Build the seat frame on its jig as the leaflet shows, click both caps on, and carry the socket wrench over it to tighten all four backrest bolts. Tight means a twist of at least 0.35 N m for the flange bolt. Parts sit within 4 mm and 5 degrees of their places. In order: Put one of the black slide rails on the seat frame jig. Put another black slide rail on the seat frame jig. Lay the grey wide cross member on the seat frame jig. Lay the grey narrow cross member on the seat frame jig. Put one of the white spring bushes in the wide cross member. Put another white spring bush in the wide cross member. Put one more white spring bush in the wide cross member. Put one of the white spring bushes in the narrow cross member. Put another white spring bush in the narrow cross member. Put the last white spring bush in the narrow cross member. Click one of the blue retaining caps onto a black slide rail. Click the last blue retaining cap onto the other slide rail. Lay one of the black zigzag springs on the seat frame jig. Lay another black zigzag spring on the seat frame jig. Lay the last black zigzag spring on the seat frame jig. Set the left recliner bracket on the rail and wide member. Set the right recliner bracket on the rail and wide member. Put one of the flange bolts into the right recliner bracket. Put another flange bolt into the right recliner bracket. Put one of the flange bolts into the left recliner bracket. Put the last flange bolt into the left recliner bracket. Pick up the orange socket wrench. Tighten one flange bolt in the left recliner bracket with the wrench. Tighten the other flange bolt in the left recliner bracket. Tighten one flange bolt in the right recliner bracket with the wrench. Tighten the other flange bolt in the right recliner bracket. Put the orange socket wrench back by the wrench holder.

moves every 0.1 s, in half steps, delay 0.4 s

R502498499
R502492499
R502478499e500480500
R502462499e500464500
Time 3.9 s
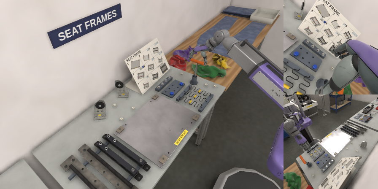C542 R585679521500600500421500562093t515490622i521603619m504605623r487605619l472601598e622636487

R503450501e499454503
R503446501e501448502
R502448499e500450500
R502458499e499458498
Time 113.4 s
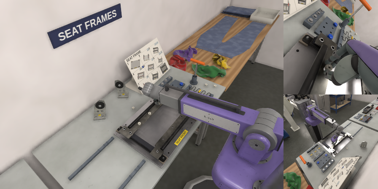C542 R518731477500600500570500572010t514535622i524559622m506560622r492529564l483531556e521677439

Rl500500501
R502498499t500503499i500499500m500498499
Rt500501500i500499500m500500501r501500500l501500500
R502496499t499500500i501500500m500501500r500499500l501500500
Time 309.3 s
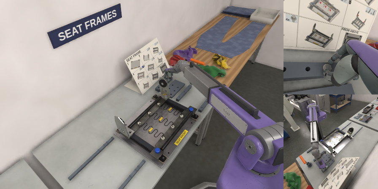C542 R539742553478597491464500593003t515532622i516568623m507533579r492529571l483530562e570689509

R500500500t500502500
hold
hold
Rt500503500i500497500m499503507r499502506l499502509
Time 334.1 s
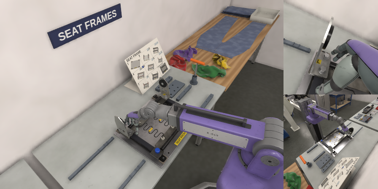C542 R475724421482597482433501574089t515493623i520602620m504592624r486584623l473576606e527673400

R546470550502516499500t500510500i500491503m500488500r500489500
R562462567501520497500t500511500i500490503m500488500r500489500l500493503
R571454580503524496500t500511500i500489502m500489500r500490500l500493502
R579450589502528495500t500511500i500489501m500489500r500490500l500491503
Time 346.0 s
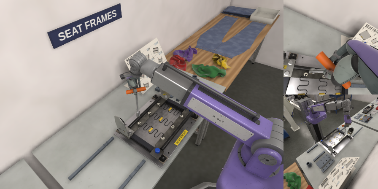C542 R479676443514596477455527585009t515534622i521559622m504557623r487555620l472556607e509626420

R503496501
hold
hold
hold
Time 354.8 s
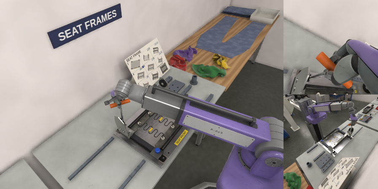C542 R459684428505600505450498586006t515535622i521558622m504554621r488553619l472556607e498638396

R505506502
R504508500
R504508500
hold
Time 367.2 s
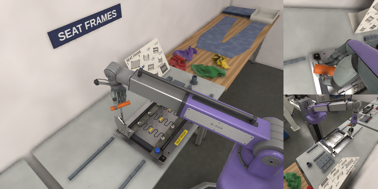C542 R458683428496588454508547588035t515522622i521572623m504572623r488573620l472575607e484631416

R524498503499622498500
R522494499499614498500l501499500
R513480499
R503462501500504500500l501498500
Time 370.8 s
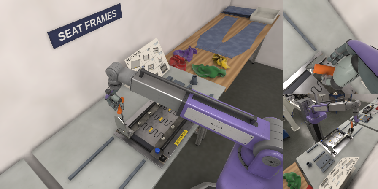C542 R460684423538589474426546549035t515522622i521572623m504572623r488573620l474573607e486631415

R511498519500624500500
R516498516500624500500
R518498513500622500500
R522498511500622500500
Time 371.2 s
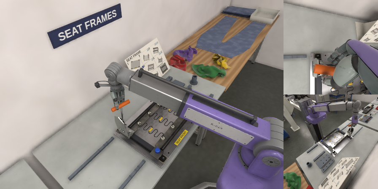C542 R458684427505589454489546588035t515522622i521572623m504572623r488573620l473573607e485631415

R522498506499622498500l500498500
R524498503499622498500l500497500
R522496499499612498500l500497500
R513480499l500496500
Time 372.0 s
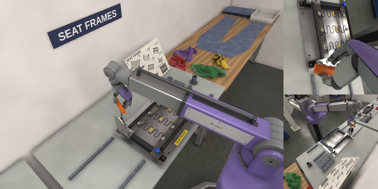C542 R462684432454589497588546508035t515522622i521572623m504572623r488573620l473572607e483631418

R484484495500382500500l499505500
R485496493500378500500
R486498487501378502500
R489498483501378502500l500501500
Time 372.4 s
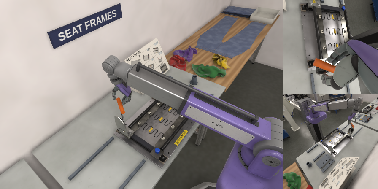C542 R461676432455589491587546517035t515523622i521572623m504572623r488573620l473570608e482624418

R494498481501376502500
R497498479500376500500
R502498478498376501500
R506498478498376501500
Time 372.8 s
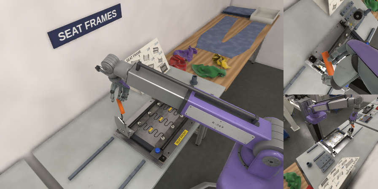C542 R458674430477589461545546577035t515523622i521572623m504572623r488573620l472575608e483622416

R510498481499378503500
R515498482499378503500
R517500486498382501500
R519504489500392500500
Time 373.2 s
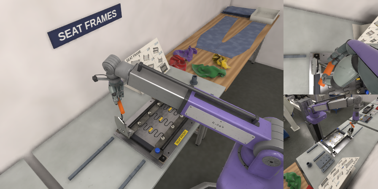C542 R458674426511589456479546586035t515523622i521572623m504572623r488573620l473575608e484622415

R519514494500406500500
R516540496500432500500
R511560499498460501500
R507546501498482501500
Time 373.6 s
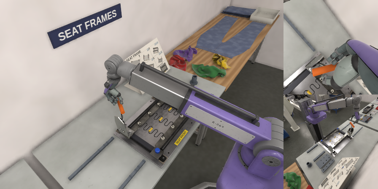C542 R461674423541589479421546540035t515523622i521572623m504572623r488573620l473575608e486623415

hold
R503498501
hold
hold
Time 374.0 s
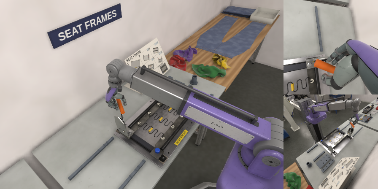C542 R464681423546589506412546488035t515523622i521572623m504572623r488573620l473575608e487629416

hold
R495498503502548499500
R486498508502596499500
R482498512500622500500
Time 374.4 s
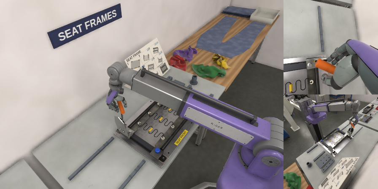C542 R464684423545589507412546485035t515523622i521572623m504572623r488573620l473575608e487631416

R485498515500622500500
R489498517500622500500
R494498519500622500500
R498498522502622499500
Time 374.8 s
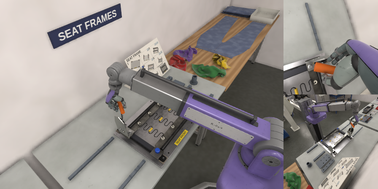C542 R462684423546589493413546514035t515522622i521572623m504572623r488573620l473575608e487631416

R503498521502622499500
R507498521502624499500
R511498519501624502500l499499500
R516498516500622500500
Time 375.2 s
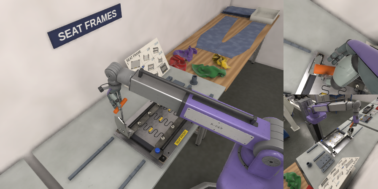C542 R459684425524588460454547575035t515522622i521572623m504572623r488573620l473575608e485631416

R519498514500622500500
R522498511500622500500l500499500
R522498506500622500500
R523498501499622498500
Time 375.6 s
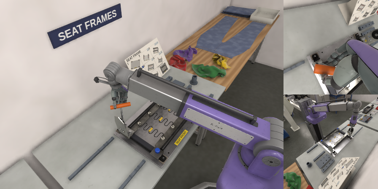C542 R458684429486588456527547584035t515522622i521572623m504572623r488573620l473575608e483631416

R522496499499612498500
R513480499
R504462503500504500500
R495452503500452500500
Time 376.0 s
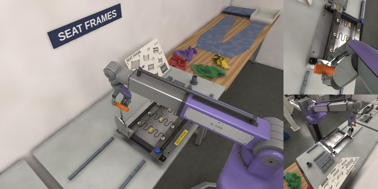C542 R460684432457588482581547534035t515522622i521572623m504572623r488573620l472575607e483631417

R488454502500420500500l500501500
R484470500500396500500
R482484496500384500500
R485494493500378500500
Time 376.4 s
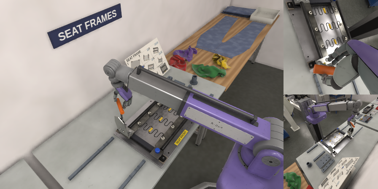C542 R463681433454589503588546494035t515522622i521572623m504572623r488573620l472574608e483628418

R486498487500378500500
R489498483501376502500
R492498481501376502500
R497498479501378502500
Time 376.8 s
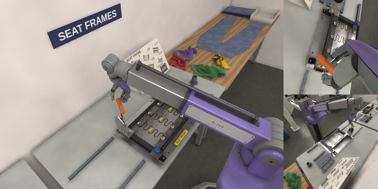C542 R459674432462589473573546551035t515523622i521572623m504572623r488573620l472575608e482623417

R501498477498376501500
R506498478498376501500
R512498480498376501500
R515498482499378503500
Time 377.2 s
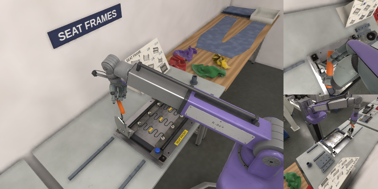C542 R458674428496589454509546588035t515523622i521572623m504572623r488573620l472575608e483622416

R517500486499382503500
R519504489500392500500
R519514494500404500500
R516540496500432500500
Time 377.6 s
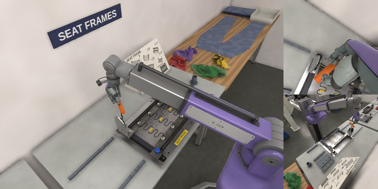C542 R459674424533588467438547563035t515523622i521572623m504572623r488573620l472575608e485623415

R511560499498460501500
R507544501498484501500
R504516503
R503500501500500500500
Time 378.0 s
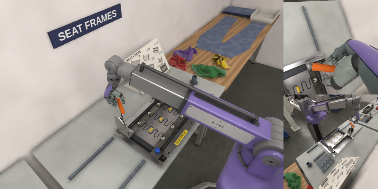C542 R463675423546589500411546502035t515523622i521572623m504572623r488573620l472575608e486624415

hold
hold
hold
R503496501500508500500
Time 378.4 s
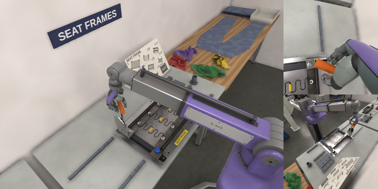C542 R464684423545589508412546486035t515523622i521572623m504572623r488573620l472575608e487631416

R496496502500548500500
R489498506500592500500
R485498510500616500500
R485498515501622502500
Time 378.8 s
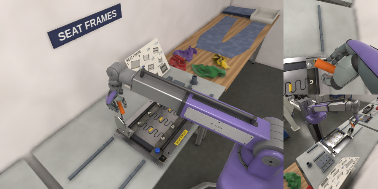C542 R464684423546589508413546486035t515523622i521572623m504572623r488573620l472575608e487631416

R489498517501622502500l500499500
R494498519501624502500
R498498522500624500500
R503498521502622499500l500498500
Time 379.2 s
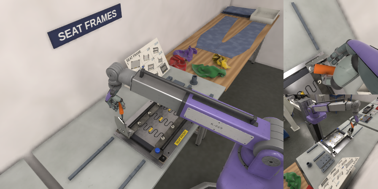C542 R461684423544588483418547532035t515522622i521572623m504572623r488573620l473575607e486631415

R507498521502622499500
R511498519500620500500l500497500
R516498516500622500500
R519498514500624500500
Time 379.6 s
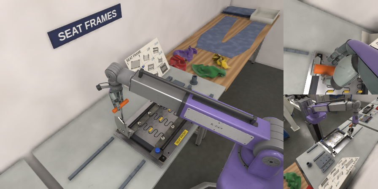C542 R458684426515588456470547583035t515522622i521572623m504572623r488573620l473575607e485631415

R521498509500624500500
R522498506499622498500
R524498503499622498500
R522494499499612498500
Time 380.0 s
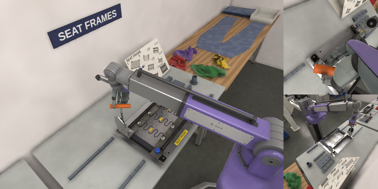C542 R458684430477588460544547577035t515522622i521572623m504572623r488573620l473573607e484631416

R513478499l500499500
R503462501500504500500l501498500
R493454504500452500500l500499500
R489456501500420500500l500501500
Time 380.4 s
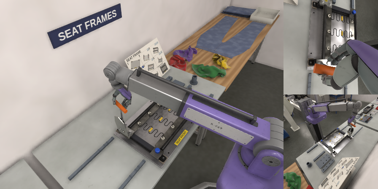C542 R461684432456589487585546526035t515522622i521572623m504572623r488573620l473573607e483631418

R484468500500396500500
R482484496500382500500
R483494493500378500500
R486498487501378502500
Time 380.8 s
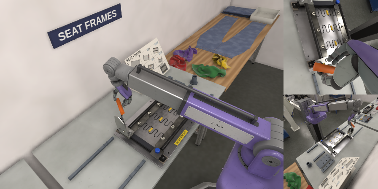C542 R462678432454589498589546503035t515522622i521572623m504572623r488573620l473571607e483626418

R490498482501376502500
R494498481501374502500
R496498480498376501500
R500498479498376501500
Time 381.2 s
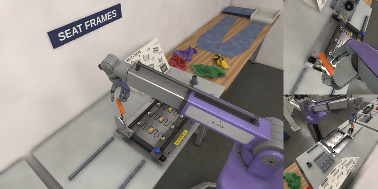C542 R459674431469589466561546565035t515523622i521572623m504572623r488573620l473573607e482623417

R506498478499378503500
R511498478499376503500
R514498481501378502500
R517500486499380503500
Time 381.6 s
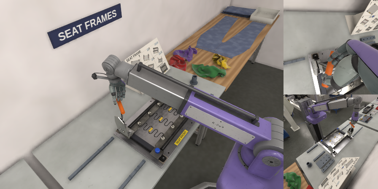C542 R458674427507589454489546588035t515523622i521572623m504572623r488573620l473573607e484623415

R524508494501382511500
R524518503501388522500
R519536510498418530500
R511548512496454530500
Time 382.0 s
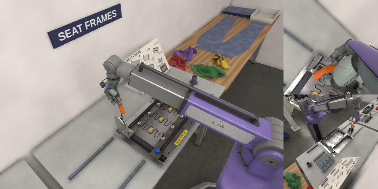C542 R460674423536589471431546556035t515523622i521572623m504572623r488573620l473573607e486623415

R508546510496482518500
R506534503498494508500
R504518500
hold
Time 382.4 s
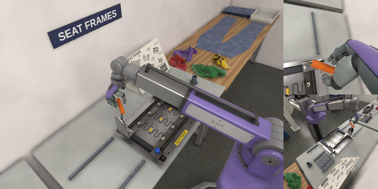C542 R463678424534594506408535484035t515523622i521572623m504572623r488573620l473573607e493627418

R503498501
hold
hold
Rt500504500i500498500m500496500r500495500l499494500
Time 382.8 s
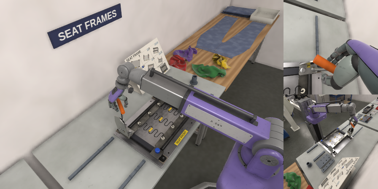C542 R464686425526596507407527475035t515523622i521572623m504572623r488573620l473573607e498635420

Rt500505500i500497500m500495500r500493500l499492500
Rt500505500i500496500m500495500
Rt500505500i500497500m500495500r500493499l500494500
Rt500504500i500496500m500495500r500493499
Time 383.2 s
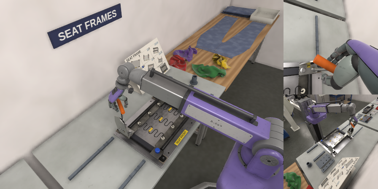C542 R464686425526596507407527476035t515523622i521572623m504572623r488573620l473573607e498635420

Rt500504500i500496500m500495500l500496500
Rt500499500m500495500r500495500l500501500
Rt500499500i500496500m500495500r500501500
Ri500496500m500495500
